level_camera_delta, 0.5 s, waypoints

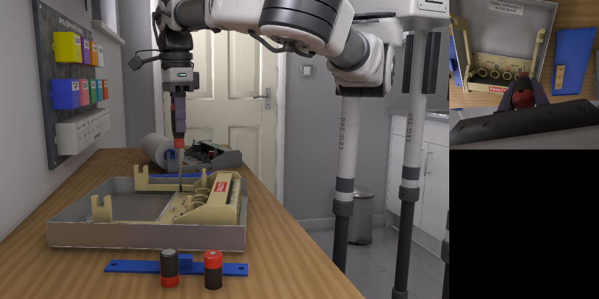R -99 97 792, 1 100 0, -30 0 96, 31. Base. Camera 278, 0 19 98, 100 1 0

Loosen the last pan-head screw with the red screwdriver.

R499502498501638501490 B500500500
